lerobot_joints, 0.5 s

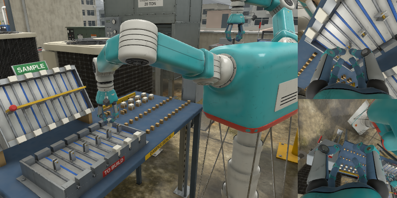R joints 134 74 -81 120 -40 97 166, 270 -197 397, 0 0 -100, 0 100 0, 40, tips 0 -27 123, 26 0 123, 0 26 123, -26 0 123. L joints 71 120 -88 118 -76 68 121, 282 549 125, 0 -1 -100, -35 94 -1, 20, tips 0 15 123, 14 0 122, 0 -19 123, -14 0 122. Torso joints 442. Base. Camera -448 859 488, 77 -54 -34, -57 -82 -1
{"right_j1.pos": 133.9, "right_j2.pos": 74.4, "right_j3.pos": -81.3, "right_j4.pos": 119.6, "right_j5.pos": -40.3, "right_j6.pos": 97.0, "right_j7.pos": 166.0, "right_grip.pos": 32, "right_thumb_x.pos": 0.0, "right_thumb_y.pos": -26.7, "right_thumb_z.pos": 123.1, "right_index_x.pos": 26.4, "right_index_y.pos": 0.0, "right_index_z.pos": 123.0, "right_middle_x.pos": 0.0, "right_middle_y.pos": 26.4, "right_middle_z.pos": 122.9, "right_ring_x.pos": -26.4, "right_ring_y.pos": 0.0, "right_ring_z.pos": 122.9, "left_j1.pos": 71.2, "left_j2.pos": 119.8, "left_j3.pos": -87.8, "left_j4.pos": 117.7, "left_j5.pos": -76.0, "left_j6.pos": 68.2, "left_j7.pos": 120.6, "left_grip.pos": 16, "left_thumb_x.pos": 0.0, "left_thumb_y.pos": 15.0, "left_thumb_z.pos": 122.5, "left_index_x.pos": 14.3, "left_index_y.pos": 0.0, "left_index_z.pos": 122.0, "left_middle_x.pos": 0.0, "left_middle_y.pos": -18.8, "left_middle_z.pos": 123.0, "left_ring_x.pos": -13.8, "left_ring_y.pos": 0.0, "left_ring_z.pos": 121.6, "t1.pos": 442.0, "forward.pos": 0.0, "left.pos": 0.0, "turn_left.pos": 0.0}

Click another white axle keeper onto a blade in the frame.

{"right_j1.pos": 133.9, "right_j2.pos": 74.4, "right_j3.pos": -81.3, "right_j4.pos": 119.7, "right_j5.pos": -40.4, "right_j6.pos": 96.9, "right_j7.pos": 166.1, "right_grip.pos": 32, "right_thumb_x.pos": 0.0, "right_thumb_y.pos": -26.9, "right_thumb_z.pos": 123.5, "right_index_x.pos": 26.8, "right_index_y.pos": 0.0, "right_index_z.pos": 123.0, "right_middle_x.pos": 0.0, "right_middle_y.pos": 26.8, "right_middle_z.pos": 123.0, "right_ring_x.pos": -26.8, "right_ring_y.pos": 0.0, "right_ring_z.pos": 123.0, "left_j1.pos": 71.6, "left_j2.pos": 137.6, "left_j3.pos": -99.2, "left_j4.pos": 117.6, "left_j5.pos": -73.9, "left_j6.pos": 64.1, "left_j7.pos": 99.3, "left_grip.pos": 4, "left_thumb_x.pos": 0.0, "left_thumb_y.pos": -21.3, "left_thumb_z.pos": 89.6, "left_index_x.pos": -28.5, "left_index_y.pos": 0.0, "left_index_z.pos": 72.8, "left_middle_x.pos": 0.0, "left_middle_y.pos": 29.2, "left_middle_z.pos": 70.6, "left_ring_x.pos": 27.9, "left_ring_y.pos": 0.0, "left_ring_z.pos": 74.5, "t1.pos": 442.4, "forward.pos": 0.0, "left.pos": 0.0, "turn_left.pos": 0.0}
